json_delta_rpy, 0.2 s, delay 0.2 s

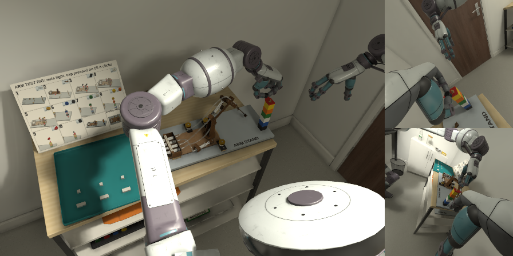R 805 -450 222, 0 1 -100, 9 100 1, 119, tips 21 -14 152, 30 130 154, 6 130 155. L 827 -177 220, 1 -4 -100, -30 95 -4, 3, tips 24 -40 133, 27 -72 135, 9 -55 79. Base. Camera -36 240 1015, 66 -9 -75, -10 -99 4

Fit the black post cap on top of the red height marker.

{"left": {"position": {"x": 1.2, "y": -8.6, "z": 0.2}, "grip": 0.00}}
